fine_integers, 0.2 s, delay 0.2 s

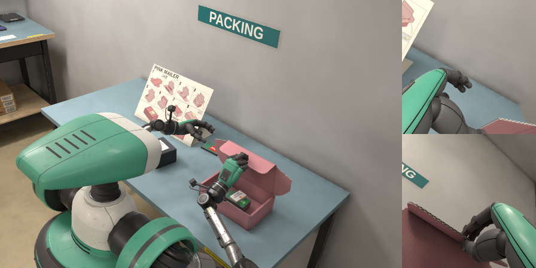R 623 -5 1076, 99 0 -12, 12 0 99, 0, tips 15 41 124, 23 54 126, 6 54 124, -10 43 56, -22 42 51. L 687 239 1040, 35 -87 -33, -93 -37 0, 76, tips 15 -1 124, 24 -92 125, 6 -92 125, -10 -40 66, -22 -39 59. Base. Camera -340 -645 1911, 63 56 -54, 70 -72 6
62283,-512,107646,13018,12975,11468,0,1518,4052,12386,2318,5350,12596,635,5375,12414,-1010,4307,5574,-2192,4196,5112,68730,23923,103975,17774,-11979,12554,7586,1515,-127,12419,2394,-9191,12533,628,-9235,12520,-999,-4032,6610,-2165,-3926,5932,0,0,0

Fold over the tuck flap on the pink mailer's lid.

63348,-546,105105,12332,12219,11890,0,1799,6373,11289,2084,3929,11969,515,4366,11907,-1041,4252,5584,-2115,4115,5103,68862,23981,103897,17773,-11969,12546,7611,1514,-157,12421,2392,-9209,12532,625,-9253,12521,-1000,-4031,6617,-2173,-3942,5883,2,-3,0
